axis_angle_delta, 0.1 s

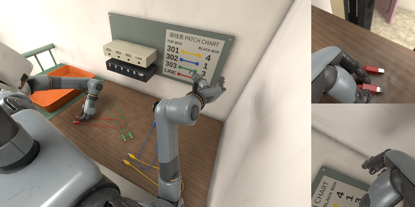R 588 -167 436, 84 54 2, 53 -81 -23, 96, tips 17 -13 122, 29 106 123, 6 107 125, -18 107 121. L 337 437 16, -39 47 -79, 51 83 24, 1, tips 16 -33 123, 24 -56 124, 6 -44 69, -13 -40 61. Base. Camera 81 -277 733, 61 40 -68, 58 -81 5

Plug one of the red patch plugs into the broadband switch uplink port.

right position: 0.0 0.0 0.0; thumb: 0.0 0.0 0.0
left position: 0.0 0.0 0.4; gripper: 0.0; thumb: 0.2 -1.2 -0.3; index: -0.1 1.2 -0.5; middle: 0.0 0.0 -0.2; ring: 0.0 0.0 -0.2
